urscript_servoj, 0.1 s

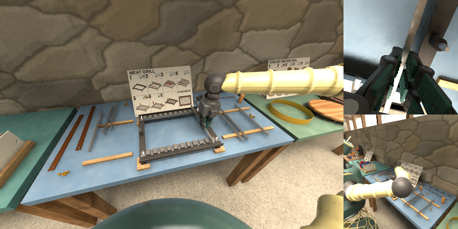R joints 125 53 64 129 -72 -80 -122, 555 -181 90, 0 0 -100, 21 -98 0, 10. Torso joints 465. Base. Head -1 41. Camera 135 -2 522, 76 -1 -65, -2 -100 0
servoj([2.1783, 0.9197, 1.1239, 2.2524, -1.2612, -1.3923, -2.1287])
rq_move(233)
set_torso([0.465])
set_base([0.000, 0.000, 0.0000])
set_head([-0.0178, 0.7076])

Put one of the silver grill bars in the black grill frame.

servoj([2.1780, 0.9208, 1.1222, 2.2547, -1.2660, -1.3895, -2.1269])
rq_move(255)
set_base([0.000, 0.000, 0.0001])
